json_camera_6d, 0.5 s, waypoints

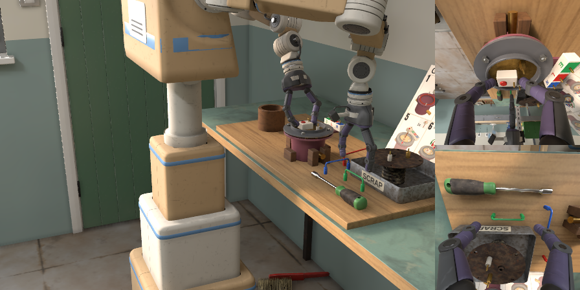R 354 35 1360, 2 94 33, -35 -30 89, 97, tips 0 -57 146, 0 56 147. L 256 -71 1551, 19 97 -14, 93 -13 35, 41, tips 0 29 146, 0 -29 147. Base. Camera 591, -1 -94 -34
{"right": {"position": [0.354, 0.035, 1.360], "rotation": [-0.936, 0.132, -0.326, -0.352, -0.303, 0.886], "gripper": 0.097, "thumb": [0.000, -0.057, 0.146], "index": [0.000, 0.056, 0.147]}, "left": {"position": [0.256, -0.071, 1.551], "rotation": [-0.321, 0.198, 0.926, 0.927, -0.134, 0.350], "gripper": 0.041, "thumb": [0.000, 0.029, 0.146], "index": [0.000, -0.029, 0.147]}, "base": [0.000, 0.000, 0.000]}

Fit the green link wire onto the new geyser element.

{"right": {"position": [0.354, 0.035, 1.360], "rotation": [-0.936, 0.132, -0.326, -0.352, -0.303, 0.886], "gripper": 0.097, "thumb": [0.000, -0.057, 0.146], "index": [0.000, 0.057, 0.147]}, "left": {"position": [0.242, -0.105, 1.563], "rotation": [-0.396, 0.243, 0.885, 0.881, -0.170, 0.441], "gripper": 0.041, "thumb": [0.000, 0.028, 0.146], "index": [0.000, -0.029, 0.147]}, "base": [0.000, -0.001, 0.000]}
